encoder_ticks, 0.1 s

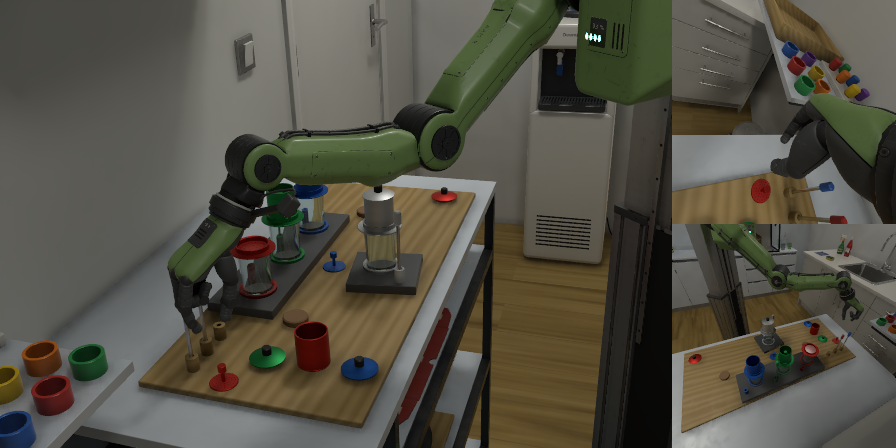R joints 46 -4 56 -65 -6, 718 -104 155, 0 -1 -100, 99 13 -1, 15, tips 15 26 125, 15 68 126, 6 43 75, -10 40 66. Torso joints 845. Base. Camera 959 793 709, -40 -81 -42, -88 47 -6
2568,2000,2686,1307,1981,15,15,26,125,15,68,126,6,43,75,-10,40,66,845,0,0,2048

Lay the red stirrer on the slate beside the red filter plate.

2555,2027,2740,1269,2029,16,15,26,125,15,68,126,6,43,74,-10,40,66,845,0,0,2048
